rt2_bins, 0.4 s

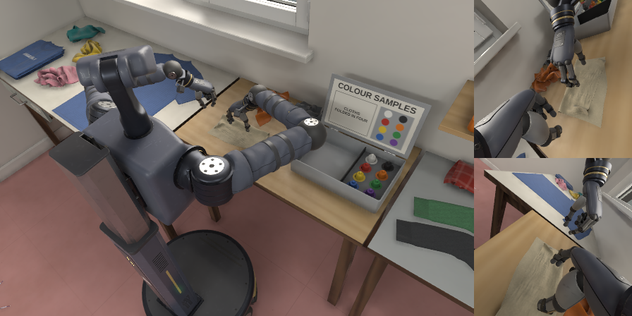R 498 56 57, 0 2 -100, 7 100 2, 75, tips 15 1 125, 23 90 125, 6 93 126, -10 40 66, -21 39 59. L 496 217 97, 1 -1 -100, -74 67 -2, 9, tips 15 -30 124, 15 -64 125, 6 -44 74, -10 -40 66, -21 -39 59. Base. Camera -259 -649 1006, 47 47 -75, 61 -79 -11

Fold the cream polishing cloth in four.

0 130 133 122 128 128 134 83 128 134 128 128 124 128 128 124 128 128 128 127 128 128 127 128 128 128 128 128 128 231 128 128 128 128 128 128 128 128 128 128 128 128 128 128 128 128 128 128
